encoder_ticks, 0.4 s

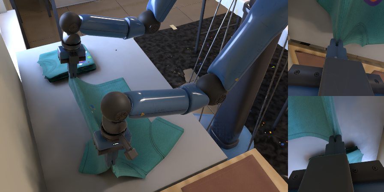R joints -2 28 83 0 -102 -88, 627 -199 115, 16 0 -99, 99 0 16, 3. L joints 3 28 83 0 -102 -93, 627 239 115, 16 0 -99, -99 0 -16, 4. Torso joints 654. Base. Camera 725 684 832, -30 -64 -71, -90 43 0
2027,2366,2996,2045,884,1044,3,2077,2367,2994,2052,884,995,4,654,0,0,2048

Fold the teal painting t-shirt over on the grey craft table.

2037,2339,3145,2045,874,1035,3,2069,2339,3146,2054,873,1005,0,654,0,0,2048
